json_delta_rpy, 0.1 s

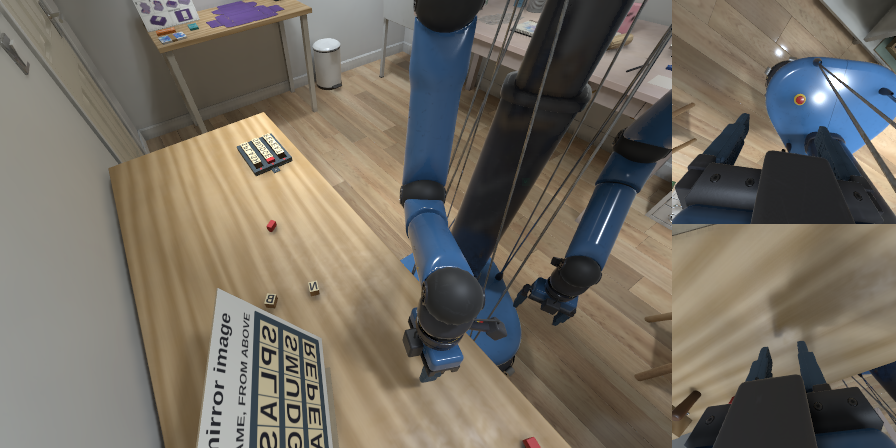R 505 -50 845, 11 3 -99, -79 -61 -11, 38. L 134 211 576, 0 0 -100, -8 -100 0, 94. Base. Camera 703 -89 1448, -54 -33 -77, -46 88 -6

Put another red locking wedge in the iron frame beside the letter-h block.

{"right": {"position": {"x": 4.8, "y": 24.8, "z": 0.1}, "rotation": {"roll": -0.3, "pitch": 1.0, "yaw": 2.2}}}
